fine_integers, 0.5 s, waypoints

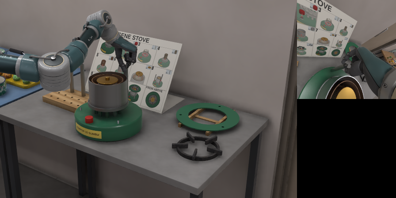R 603 -442 215, 0 0 -100, 86 -51 0, 0, tips 3 37 124, 28 55 124, 7 45 69, -10 42 60, -21 41 55. Base. Camera -745 -1508 840, 75 53 -40, 58 -81 1
60341,-44164,21452,27324,15481,22,0,347,3651,12383,2763,5544,12434,676,4462,6859,-974,4173,6029,-2140,4083,5502,0,0,0

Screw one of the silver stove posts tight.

60340,-44164,21449,27325,15480,24,0,1641,4500,12127,2059,4669,12099,677,4465,6893,-974,4173,6129,-2096,4091,5526,1,2,0
